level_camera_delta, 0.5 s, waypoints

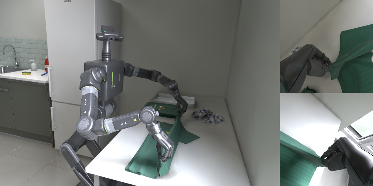R 130 540 841, -12 99 4, 94 12 -32, 0, tips 14 37 125, 22 50 126, 2 51 125, -12 47 122, -28 49 109. L 326 539 1428, -11 99 4, -94 -12 32, 0, tips 18 -40 124, 22 -54 126, 5 -47 126, -12 -47 121, -27 -49 110. Base. Camera 1450, 1 26 96, 100 -4 0

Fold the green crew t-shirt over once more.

R450453516502500506500t506541478i497476488m502489494r500500500l500500500 L450452517502500506500t503461477i496526487m500512493r500499500l500500500 B500500500
